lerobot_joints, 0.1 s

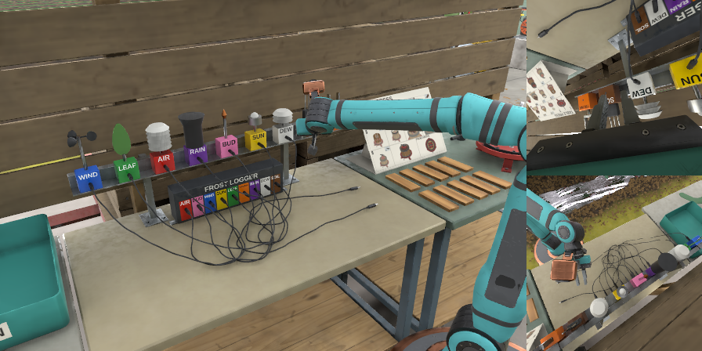R joints -21 -9 108 -52 50 72, 699 95 263, 73 -37 -57, 46 89 1, 23. Camera -346 925 768, 76 -47 -44, -54 -84 -4
{"j1.pos": -20.6, "j2.pos": -8.6, "j3.pos": 107.7, "j4.pos": -52.0, "j5.pos": 50.2, "j6.pos": 71.6, "grip.pos": 21}

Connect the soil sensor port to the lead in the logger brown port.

{"j1.pos": -21.7, "j2.pos": -8.7, "j3.pos": 108.6, "j4.pos": -55.1, "j5.pos": 60.6, "j6.pos": 81.2, "grip.pos": 21}
